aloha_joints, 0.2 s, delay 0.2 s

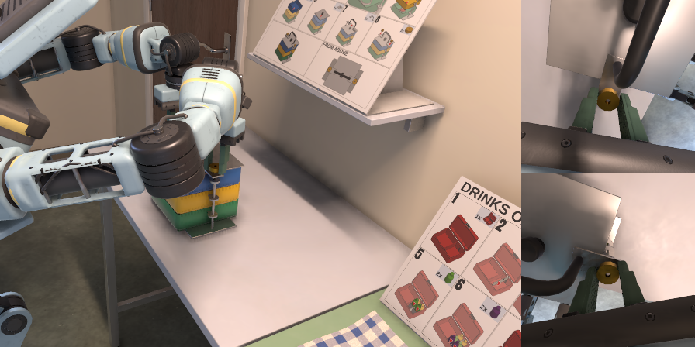R joints 143 40 -96 93 105 -96 22, 547 -222 176, 1 0 -100, 50 -86 0, 27. L joints 135 3 -84 69 -82 101 -21, 550 -26 176, 1 0 -100, -100 -4 -1, 27. Torso joints 317. Base. Camera 46 -1097 711, 51 72 -48, 84 -54 9
[2.356, 0.052, -1.460, 1.201, -1.425, 1.759, -0.358, 0.24, 2.503, 0.706, -1.682, 1.617, 1.841, -1.671, 0.381, 0.25, 0.317, 0.000, 0.000, 0.000]

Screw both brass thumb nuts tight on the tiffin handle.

[2.334, 0.049, -1.425, 1.200, -1.453, 1.787, -1.233, 0.00, 2.555, 0.701, -1.758, 1.617, 1.880, -1.627, 1.247, 0.00, 0.317, 0.000, 0.000, 0.000]
